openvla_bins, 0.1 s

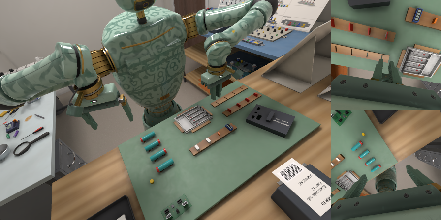R -169 35 503, 19 70 69, -97 22 5, 110. L 215 -62 673, 19 71 68, -86 45 -23, 17. Base. Camera 533, -20 -70 -68

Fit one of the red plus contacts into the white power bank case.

128 128 128 128 128 128 255 146 124 127 128 128 128 39 128 128 128
